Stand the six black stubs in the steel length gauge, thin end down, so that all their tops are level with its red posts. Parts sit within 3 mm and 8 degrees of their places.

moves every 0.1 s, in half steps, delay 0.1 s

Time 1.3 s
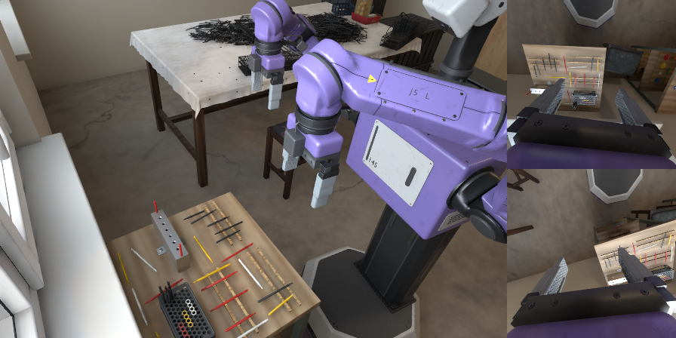C541 R511616458500600500542500409094e539595529 L526608364500600500542500409094e605568340

hold
B500500496
B501500486
B502500472
R499500504 B503500458
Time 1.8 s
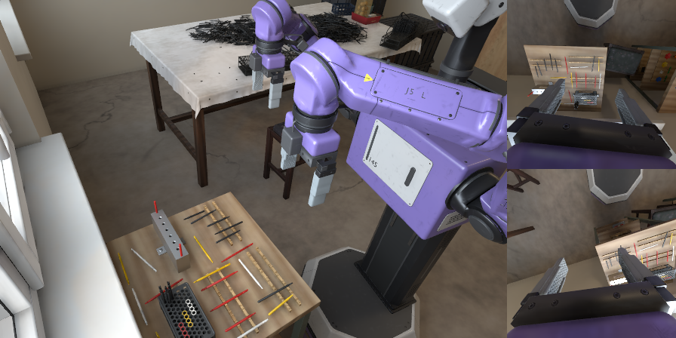C541 R511616459500600500541500409094e540595530 L525608365500600500541500409094e604568340

L497500504 B504500445
B505500435
L499500504 B505500428
B506500424
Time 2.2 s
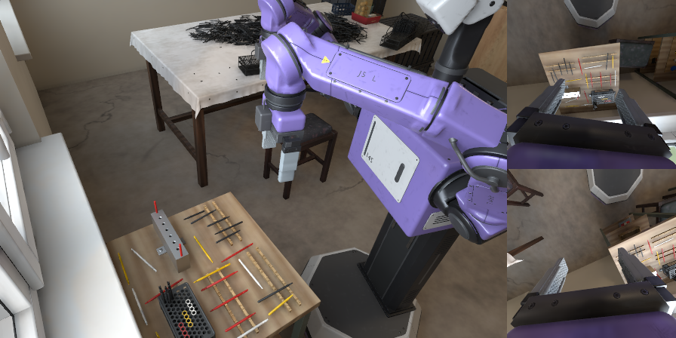C541 R515616475500600500527500404094e554595541 L514608380500600500527500404094e589568343

R502500500 B506500422
B506500423
B505500426
B505500433
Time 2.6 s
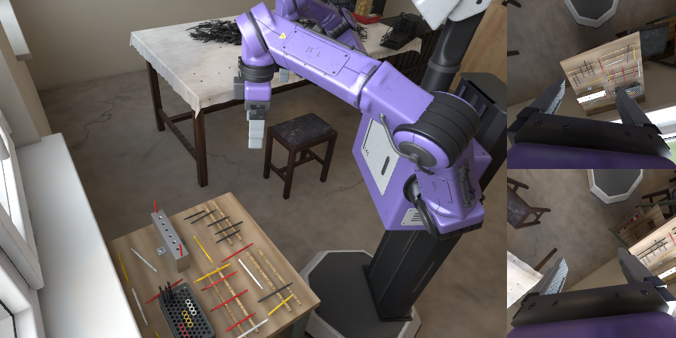C541 R525616497500600500505500400094e577596553 L503608405500600500505500400094e568568353

B504500442
B503500453
B503500466
L501498496 B502500480
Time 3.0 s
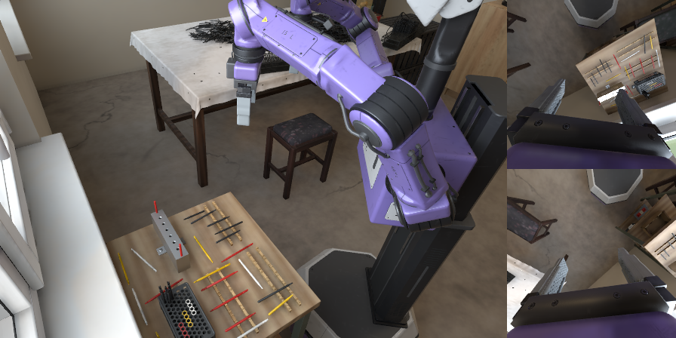C541 R536616513500600500488500401094e598596559 L499608426500600500488500401094e553568363

R498500498
R497500495 L499500494
R499498496 L501500496
hold
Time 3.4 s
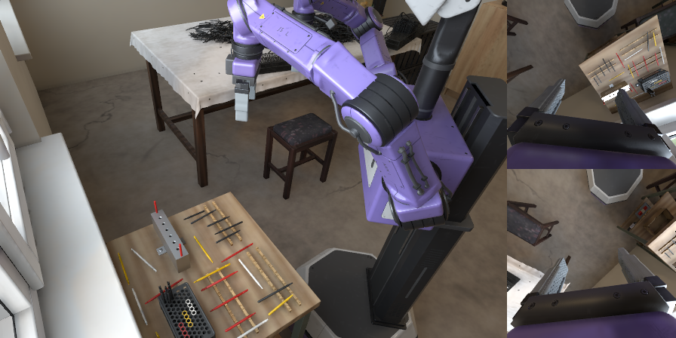C541 R538616516500600500484500401094e602595560 L498608429500600500484500401094e550568366

hold
hold
L501508490500500500482
L504520474500500500464
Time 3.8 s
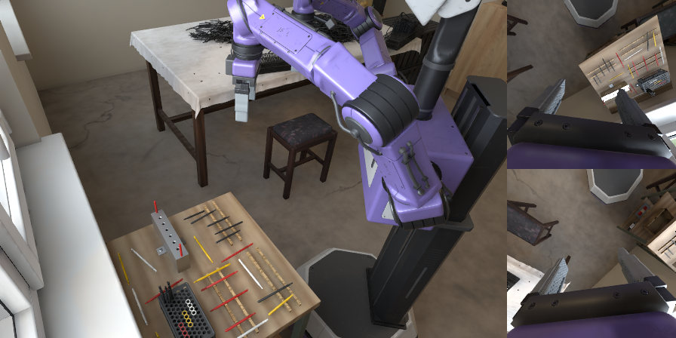C541 R538616516500600500484500401094e601595559 L498608429500600500484500401092e550568365

L507544450503496496500
L512566429503494492482
L517588409506486485500e500532401
L520602400509480475482
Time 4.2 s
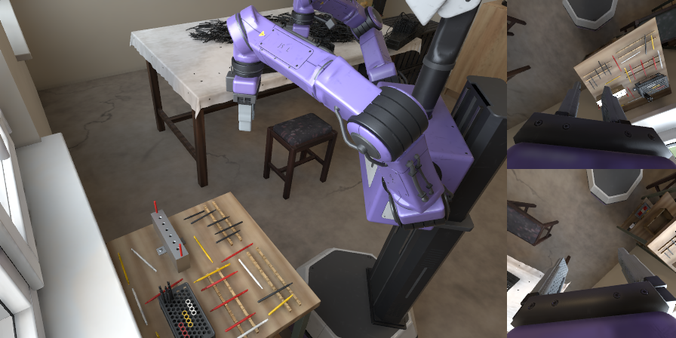C541 R538616516500600500484500401094e601595559 L500616421502600501486502401040e551569357

L521610394513472467500
L523612394513470463500
L525612394511468461500e501568407
L525610394510468459500e502572415
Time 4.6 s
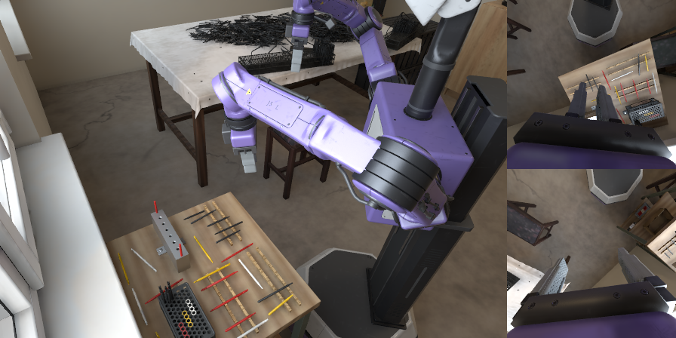C541 R538616515500600500484500401094e601595559 L503635403520597510504510401022e551577339

L525610394508468455500e502574426
L525610394507468452500e503570438
L524610396505468452500e499568449
L524610396503470452500e496566459
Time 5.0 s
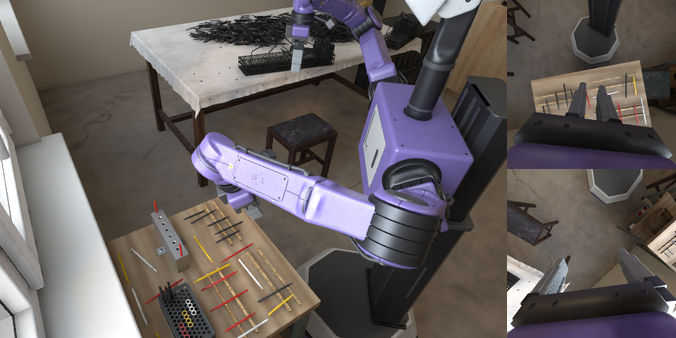C541 R538616515500600500484500401094e601595559 L507654384542588522526511404022e552590325

L522610396500474456500e494560469
L520610396499478462500e491558477
L517604403498484471500e493552481
L514594415498490482500e494548483
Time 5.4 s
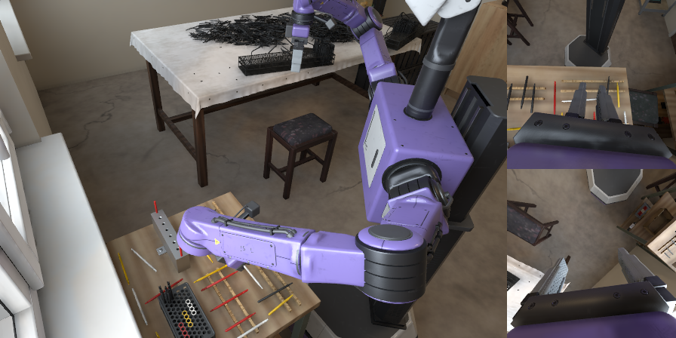C541 R538616515500600500484500401094e601595559 L511673366559575530542503409022e551601319

L510574439
L505552460
L502528482
hold
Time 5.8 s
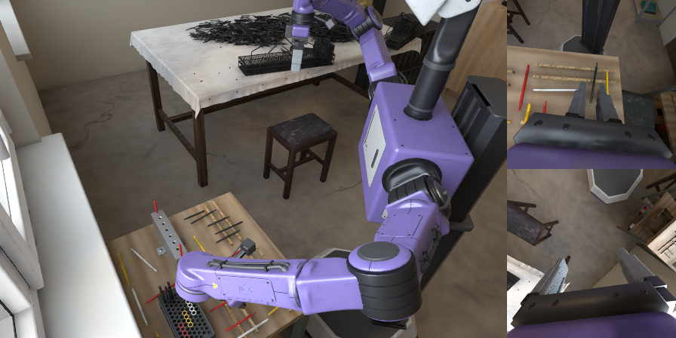C541 R538616515500600500484500401094e601595559 L513685356563571532545500411022e550608317

L500502498
hold
hold
L500514498500500500496
L503528496
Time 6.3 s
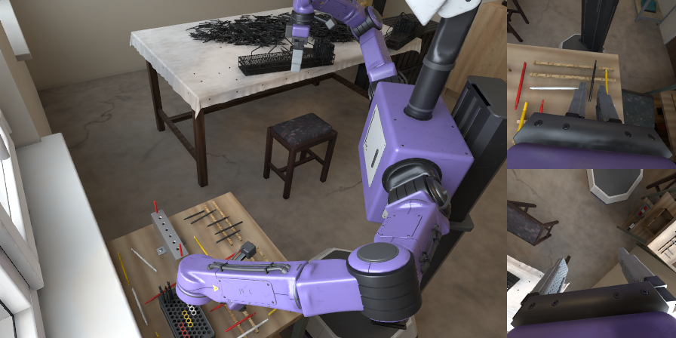C541 R538616515500600500484500401094e601595559 L513686355562571532545500411019e550609316

L503540494
L501540496
L500532498
L500522500
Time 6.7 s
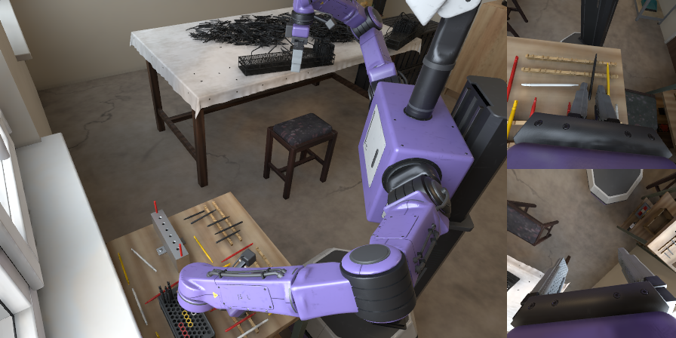C541 R538616515500600500484500401094e601595559 L513692355563571532545500411018e548611317

L500512500
hold
hold
L500500500498500500482
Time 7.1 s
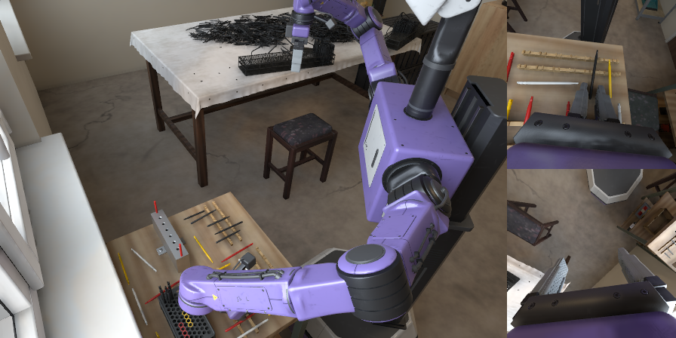C541 R538616516500600500484500401094e601595559 L513695355562571532545500411018e547611318

hold
hold
hold
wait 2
L500488502
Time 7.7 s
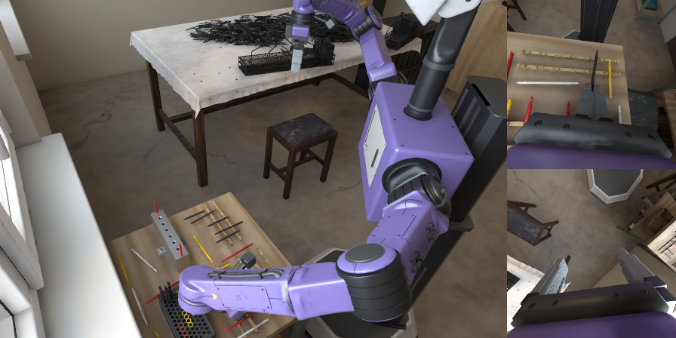C541 R538616515500600500484500401094e601595559 L513695355563572531545499411004e547611318

L495472503499500504500
L484446510496500516500e528480486
L472426516490500531500e543476478
L455412522480502554500e563476468
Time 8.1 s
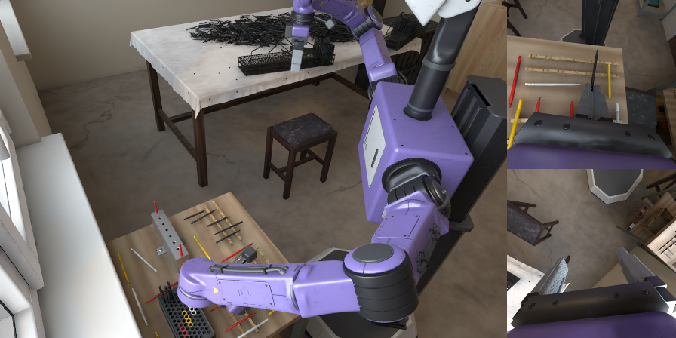C541 R538616515500600500484500401094e601595559 L511689356559575530545501411004e549610317

L440410526474502575500e569482465
L427412532468502588500e565486471
L418416537465502592500e545496478
L410422540463504594500e523494491
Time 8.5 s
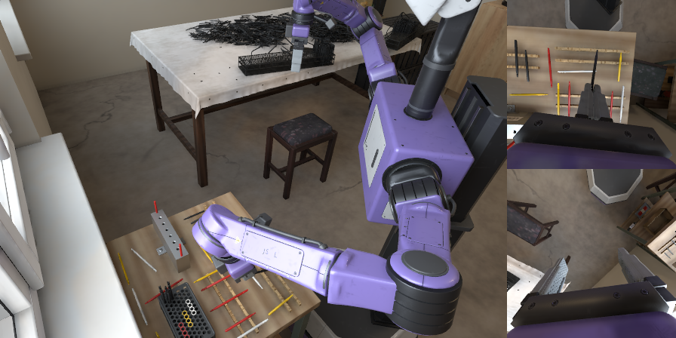C541 R538616515500600500484500401094e601595559 L501674360521596516543505410004e560606311

L403426543461504594500e503482505
L398430549461504592500e485460524
L396436552459502589500e468442542
L395446556460502585500
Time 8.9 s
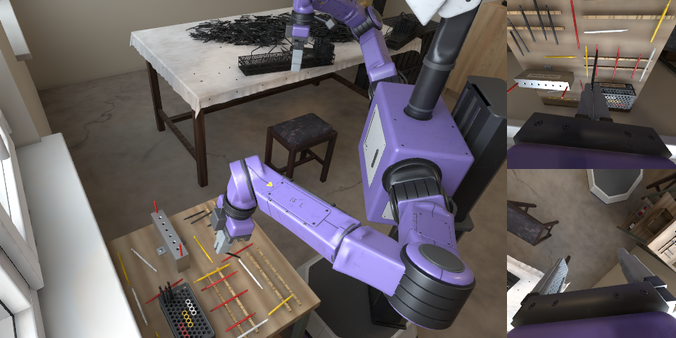C541 R538616515500600500484500401094e601595559 L485661368468594493538506408004e562602312

L395458558461502581500
L399484557466504570500
L408508550472504557500
L433528531483504536500
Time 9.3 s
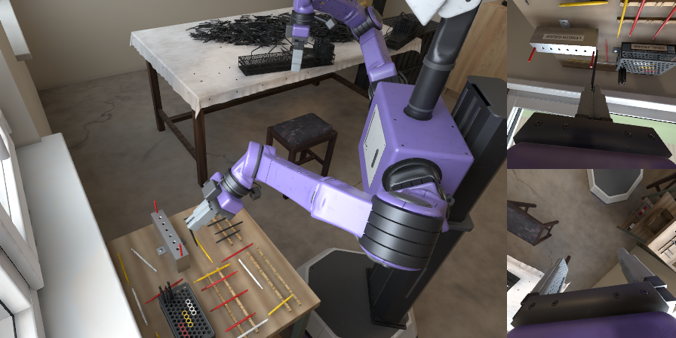C541 R538616516500600500484500401094e601595559 L467655377430566474536502407004e552590325

L458534512491502519500
L482526500
hold
hold
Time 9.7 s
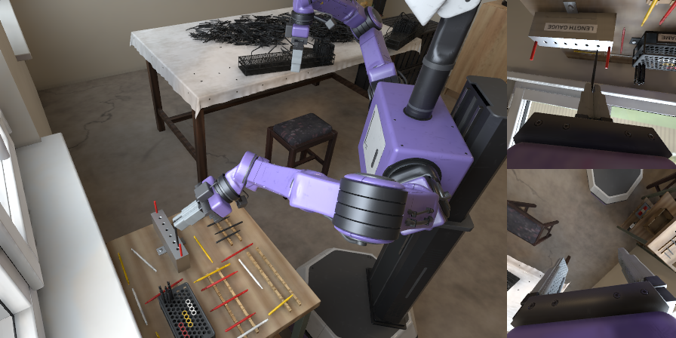C541 R538616515500600500484500401094e601595559 L460659380422556472534501406004e544589334

hold
hold
hold
L498504500498500500500
L496508499496500501500
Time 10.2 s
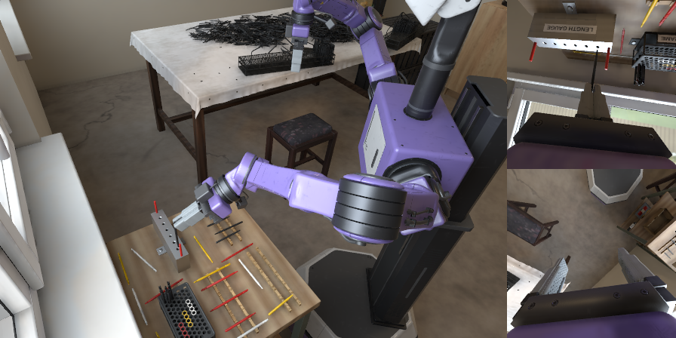C541 R538616516500600500484500401094e601595559 L460660380422556472534501406004e544589334

L496512501
L498514500
L500514500
L502514498
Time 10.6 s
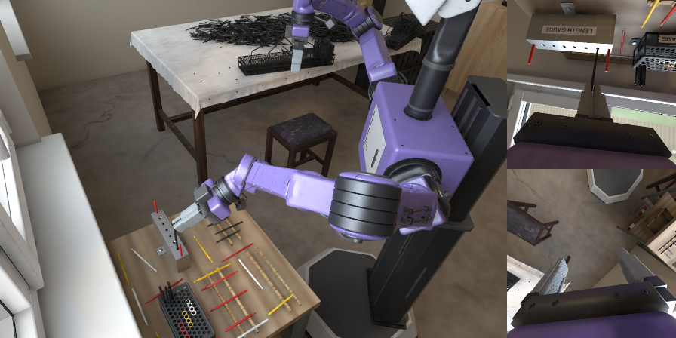C541 R538616516500600500484500401094e601595559 L459661380422555471534499406004e542590335

L502514500
L500514500
L500514500
L500514500
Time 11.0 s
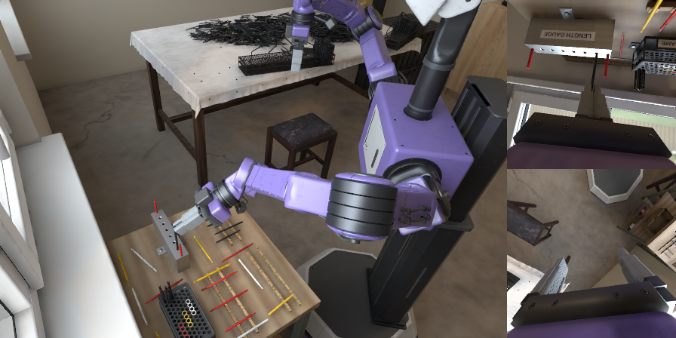C541 R538616515500600500484500401094e601595559 L459664380422555471534499406004e541590336

L500514500
L500514500
L500514500
L500514500
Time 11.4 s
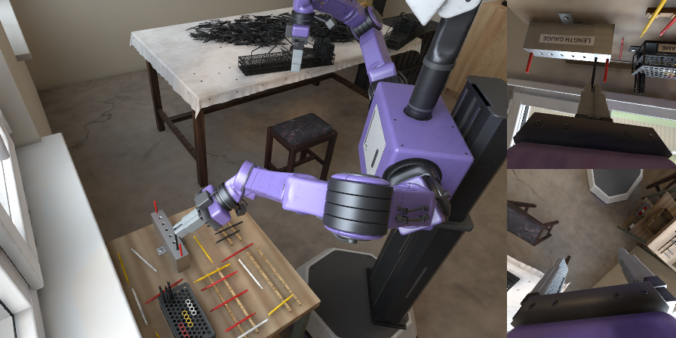C541 R538616515500600500484500401094e601595559 L459666380422555471534499406004e540591336

L502512500
L502512500
L502514500
L500514500
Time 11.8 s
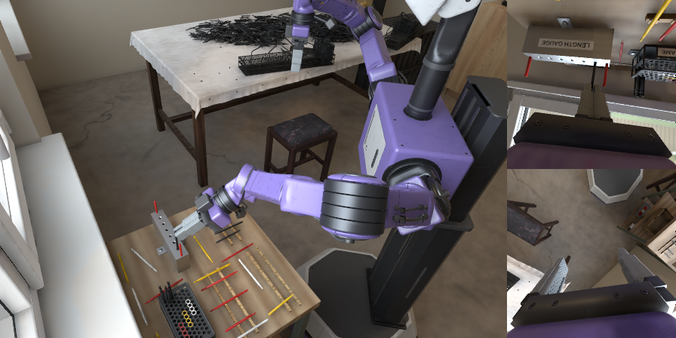C541 R538616515500600500484500401094e601595559 L459668380422555471534499406004e540592337

L500514500
L500514500
L500514500
L500514500
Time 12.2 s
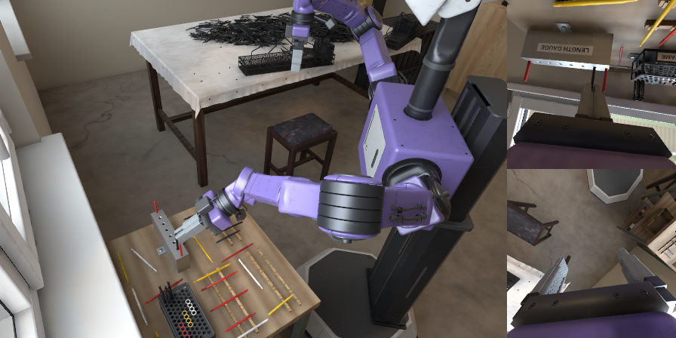C541 R538616515500600500484500401094e601595559 L459671380422555471534499406004e538593337

L500514500
L500500500
hold
hold
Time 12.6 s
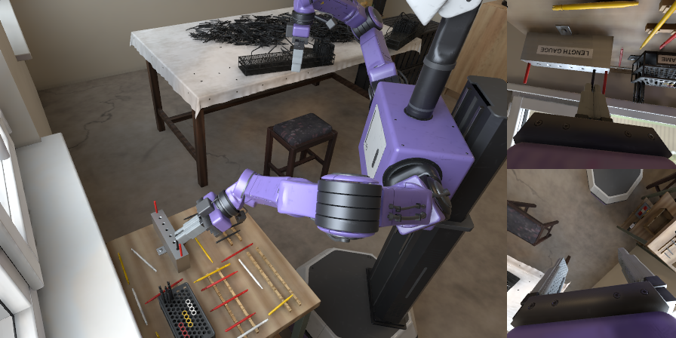C541 R539616516500600500484500401094e601595559 L459672380421554471534499406004e538593338

hold
hold
hold
L502490500
L502476498
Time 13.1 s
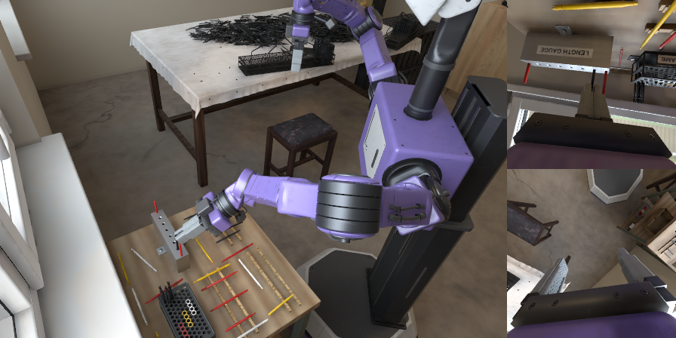C541 R538616516500600500484500401094e601595559 L459672380422555471534499406004e538593338

L502458498502500500500
L502448500
L500446500
L498450502
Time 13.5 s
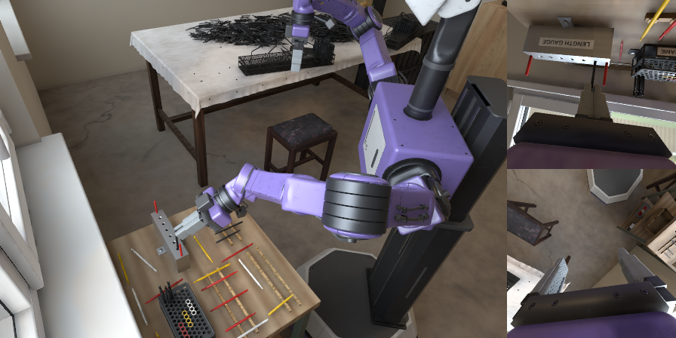C541 R538616516500600500484500401094e601595559 L460667380422555471534500406004e541591336

L492458511
L485468520
L482486528
L482508526
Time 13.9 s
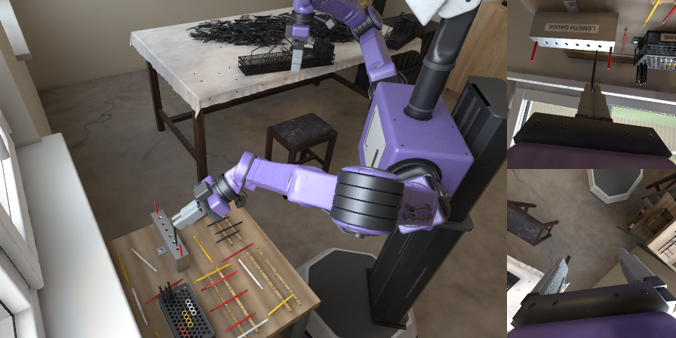C541 R538616515500600500484500401094e601595559 L459659381422555471534500406004e543587337

L487530518e475514521
L495542509e476520513
L500542502
L500536500
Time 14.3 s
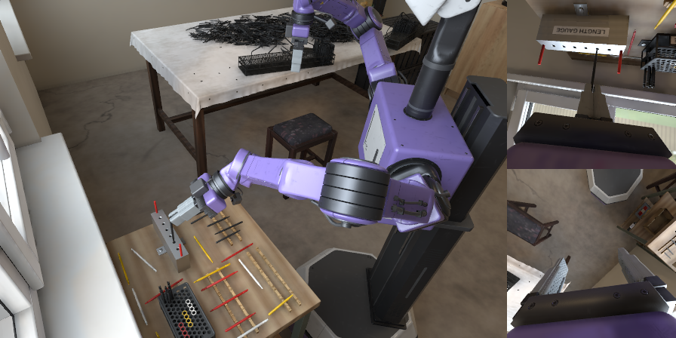C541 R538616516500600500484500401094e601595559 L456662385422555471535500406004e539589341

L502524498
hold
hold
L500500500
